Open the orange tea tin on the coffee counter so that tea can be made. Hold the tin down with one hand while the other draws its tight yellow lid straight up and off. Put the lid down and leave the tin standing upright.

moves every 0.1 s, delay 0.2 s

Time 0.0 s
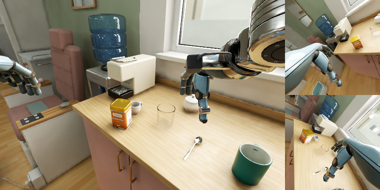C527 R535542335500600500496500600108t516523626i525655627m507655627r489656622l472656603e607521283 L429538325500600500504500400108t516477626i525345627m506345627r489344622l472344603e379536254

hold
R499500501500499500500 L501500501501499499500
R496501503500497500500 L502502504502498498500
R492502508501494500500 L503505509505495495500
R487503514501491501500 L505507514508491492500
R482503518501489501500 L508510518509489490500
R479504520501488501500 L510512521510489490500t500499500i500501500m500501500r500501500
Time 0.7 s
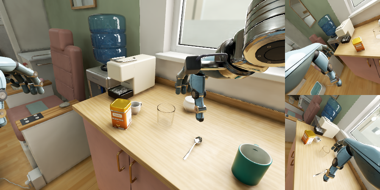C527 R532543337500600501490499599108t516523626i525655627m507655627r489656622l472656603e607522284 L431539328506600506510505401108t516477626i525345627m506345627r489344622l472344603e379538254

R478505522501488501500 L511514522510489490500
R477504523502488501500 L512515521510490490500
R477504522502488502500 L513516521510490490500
R478504522502488502500t500501500i500499500m500499500r500499500 L513517520510489490500l500501501
R478504523502488501500 L514518519510489490500
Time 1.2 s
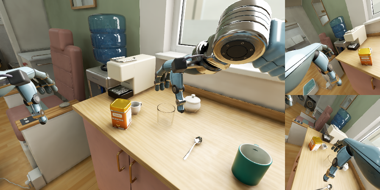C527 R520545349498600502467498594108t516523626i525655627m507655627r489656622l472656603e602528291 L437546340521594526532519407108t516476626i525346627m506346627r489345622l472344603e381547260

R477504523502488501500 L515518518510489490500
R477504522502488502500 L515519517510489490500
R478504522502488502500 L516519517510490490500i500501500m500501500r500501500
R478504522502488501500 L516520516510489491500
R477504522502488501500l500499501 L516521515510489491500
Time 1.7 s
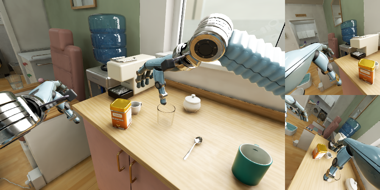C527 R508548362496600503446495584108t516524626i525654627m507654627r489655622l472656603e594534298 L446556352531582549556526421108t516476626i525346627m506346627r489345622l472345604e390562271

R477506522502489502500 L517522514510489490500
R477506522502489502500 L518523513510489490500t500499500
R478506522502488501500 L519523511510490490500
R477507522502488501500 L519523510510490490500
R477508521502488502500 L518523510510489490500e532522506
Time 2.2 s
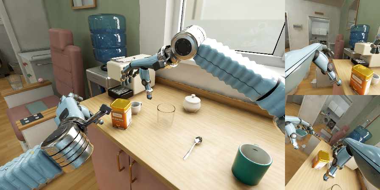C527 R495551374493600504429493570108t516524626i525654627m507654627r489655622l472655604e582538306 L455567361532565569575527440108t516475626i525347627m506347627r489346622l472345604e406580279

R478510520502489502500t500501500i500499500m500499500r500499500 L519524509510489490500e533520505
R479511519502489501500 L519523508510489490500e534520503
R481512517502488501500 L518522506510490490500i500501500m500501500r500501500e536521500
R484512513502488501500 L515519504510490490500e538522495
R488512509502489501500 L513516503510489490500e539521492
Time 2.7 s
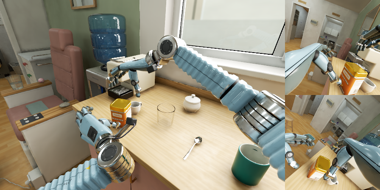C527 R483557386491600504415490551108t516525626i525653627m507654627r489654622l472655604e565541312 L465579367526544586590520463108t516475626i525347627m506347627r489346622l472345604e424593282

R493509505502491501500 L509511502508491492500e533516493
R496507502501494501500 L506507501505495495500e522511494
R498504500501497500500 L503503500503497497500e512506496
hold
hold
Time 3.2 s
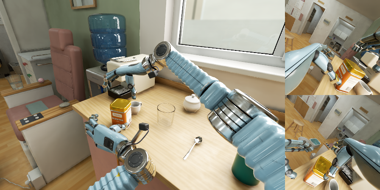C527 R478562389488599504407488535108t516525626i525653627m507654627r489654622l472655604e552541313 L470585369517528595597511479108t516475626i525348627m506347627r489347622l472345604e442602278

hold
Ri500499500m500499500r500499500 L501500501t500499500i500501500m500501500r500501500
R499503500t500502500l500499501 L502502506t500498500r500502500l500501501e506502499
R499508500t500504501i500497501m500498501r500498500 L505505512t500496501i500503501m500502501r500503500l500502502
R500514499t500502500i500499500m500499500 L507508519t500498500i500501500m500501500
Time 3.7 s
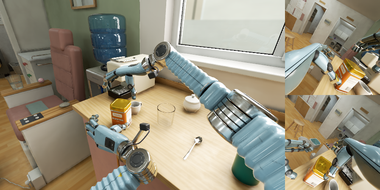C527 R478562389489599505407488535108t516525626i525652627m507653627r489653622l472655604e552541314 L471585369516527595597511480108t516474626i525348627m506348627r489347622l472345604e444603278

R500518499t500504501i500497501m500498500r500497500l500498501 L509508524t500495501i500504501m500503500r500503500l500503501
R500520500t499500500i500499500m500499500r500498500 L511505527t499500500i500501500m500501500
R499519499t500504501i500497501m500498501r500498500l500499501 L511503527t500493500i500506501m500504500r500503500l500502500
R500517499t500501499i500498499m500497500 L509501525t500499501i500502499
R500514499500499500500t500502500i500498499m500496499r500498500l500498500 L508500521t500498502i500499500m500501500r500503500l500502500
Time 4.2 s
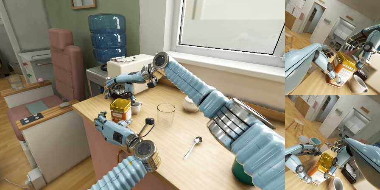C527 R478571389489599505407488535105t516529627i525650628m506651628r489650622l472652606e552546313 L475589382516527595597511480102t516470627i525352628m506350627r489352622l472350606e451600282

R500510500t500502501i500501500m500501500r500498500 L506500515t500494502i500501501m500501501
R500506500t500500501i500499500m500499500 L504499509t500498499i500500499m500501500
Ri500499500 Lt500496500i500504500m500502500
Lt500493501i500506501m500504500
Rt500501501i500495500m500495500r500494500l500494500 L500500500t499500500i500506500m500507500r500506500l500506500
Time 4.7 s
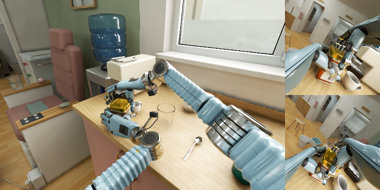C527 R478578389489599504407488534100t516531628i525647628m506648628r489648622l472650606e552550313 L479589390516527595597511480095t516466628i525355628m506354628r489355622l472352606e458595288

Rt500510501i500489500m500488500r500488500l500487500 Lt500493499i500510499m500511500r500512500l500512500
Rt500512500i500489500m500488500r500488500l500488500 Li500509498m500511499r500512500l500511499
Rt500509499i500489500m500488500r500488500l500490500 Lt500503498i500511499m500512499r500511500l500511499
R500500499t500505498i500502500m500501500r500495500l500495500 Lt500503499i500502500m500499500r500501500l500502500
Rt500500501i500498500m500499500r500499500l500499500 Lt500494501i500504501m500499500r500501500
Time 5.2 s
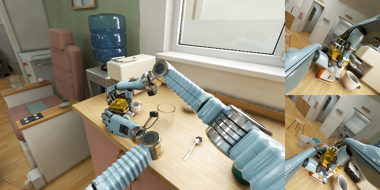C527 R478578389489599504407488534082t516538629i525637627m506637627r489636622l472637606e552550313 L479590390516527595597511480079t516461628i525365627m506366627r489366622l473365606e458594288

Rt501508503i500493501m500496500 Lt501485502i500507501m500500501r500501500
Rt500514503i499487501m500492500 Li499509501m500504500
Rt500515502i499488501r500497501 Lt501485502i499513501m500508500l500503500
Rm500493500 Lt500486501i499514500
Rt500511501i500488501 Ll500501500
Rm500492500r500497500 Lr500504501l500501500
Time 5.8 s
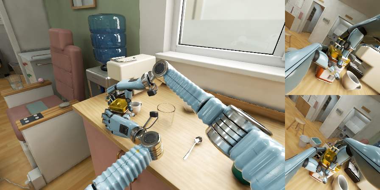C527 R478578389489599505407488535079t516541630i525636628m506637627r488636622l472634606e552550313 L479590391516527595597511480076t516459628i524366627m506366628r489366622l472367606e458594288

hold
hold
hold
L500499499
R501499499
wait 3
R500497499 L499500499
R500495499 L499501499
R500492499
R500488499
R500484499
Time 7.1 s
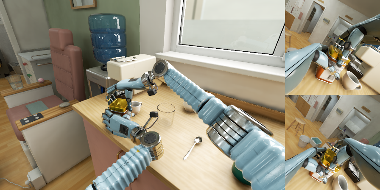C527 R478577389489599504407488535079t516541630i525636628m506636627r488635622l472634606e552550313 L479589390516527595597511480077t516460628i524366627m506367628r489366622l472367606e458594288

R500484500t499509500m500493500r501497500 L500499500
R500483500
R500483499 L500498500
R500484500
R500488500
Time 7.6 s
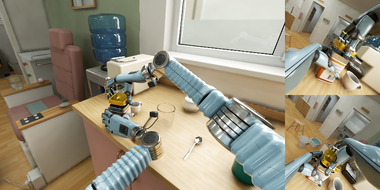C527 R478569389489599504407488534082t515538629i525636628m506636627r489635622l472634606e552546313 L479590390516527595597511480077t516460628i524366627m506366628r489366622l472367606e458594288

R500493499 Li500514501m500507499r500502500
R500497499
hold
hold
R502500498 L500499499t500493501i500507501m500503500r500501500
R504500496e509499500 Lt501500500i499500500m500500501r500501500l500501500
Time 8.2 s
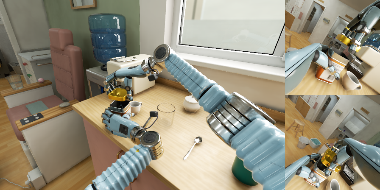C527 R478564389489599504407488534082t515538629i525636628m506636627r489635622l472634606e551542313 L479589390516527595597511480077t516460628i525366627m506367627r489366622l472367606e458594288

R509499493499499499500 Lt500502500i500498500m500498500r500498500l500498500
R513499489499499498500 Lt500504500i500496500m500496500r500496500
R518500486499499498500 Lt500506501i500490500m500488499r500487500l500485500
R523500484499499498500t501513502i499489501m500494500 L500500498t500516497i500480499m500480499r500483500l500478497
R528499480499499498500 L498500494t500513498i500484500m500485500r500488500l499481494e495502499
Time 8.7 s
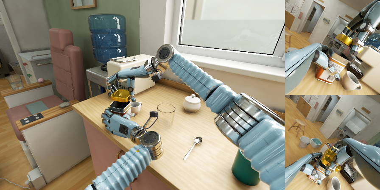C527 R482565386490599504406490534082t515538629i525636628m507636627r489635622l472634606e557543313 L479589391517527595597511480082t516462628i524363628m506364628r488364622l472366606e458594288

R532500476499499498500 L495498487t500509498i500492500m500492500r500492500l501497499e490506496
R535500474499498498500 L490496475l501501501e484512489
R537501473 L487493464i500501500r500497500l500499499e479516483
R537506473498498498500 L485489461e478515482
R535513474 L486487462e481513484
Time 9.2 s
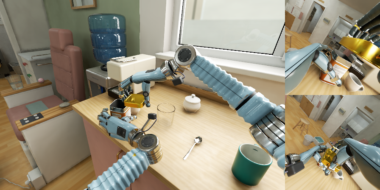C527 R498565375494600503406493532080t516540630i525636628m507636627r489635622l472634606e576547308 L477589384517528595597511480108t516477627i524344628m506345627r488345623l473347606e454597285

R528524480498499498500 L488485467500499500500e488511484
R521535485498499498500 L490485473e497512483
R511542492499498498500 L492488481e500509487
R503545498499498498500 L495493489
R499541500499499498500 L497497496
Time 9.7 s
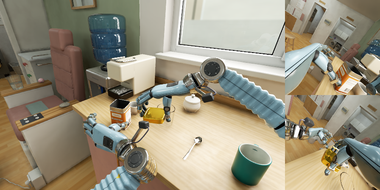C527 R514575363497600501405497531080t516540630i525636628m507636627r489635622l472634606e594554297 L470581365517528595597510480108t516477626i524345628m506345627r488344623l473346605e445605275

R500535500499499497500 L499499499
R500527500
R499521500500499498500
R500514500
R500508499
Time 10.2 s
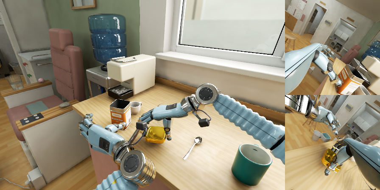C527 R515596362501600500404501528080t516540630i525636628m507636627r489635622l472634606e593564295 L468580362516528595598510480108t516477626i524345628m506345627r488344623l473346605e445606274

R500503499 L500499499
hold
hold
hold
hold
hold
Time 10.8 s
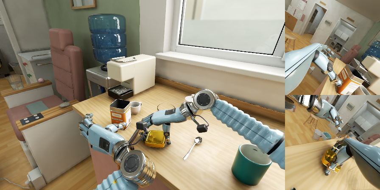C527 R515600362502600500404502528080t516540630i525636628m507636627r489635622l472634606e592565295 L468579362516528595598510481108t516477626i524345628m506345627r488344623l473346605e445606274

hold
R499499500
hold
R500500500
hold
Rt500508501i499491501m500495500
Rt500503500i500497500m500498500r500499500
R499498499t500499500i500501500m500501500r500501500l500501500
Rt500496498i500504500m500504500r500504500l500504500
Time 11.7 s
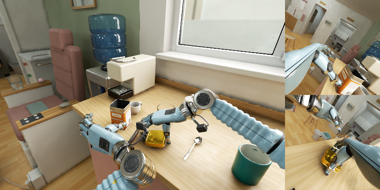C527 R515600362502600500404502528080t516540630i525636628m507636627r489635622l472634606e592565295 L468579362516528595598510481108t516477626i524345628m506345627r488344623l473346605e445606274

R500498500t500497498i500505500m500505500r500505500
R501498500t500489498i500514500m500515499r500518500l500517498
R500496500t500486497i500515499m500516499r500514500l500519495
R500492499t500488498i500511499m500511500l500511498
R500486499t500494499r500504500l501501501
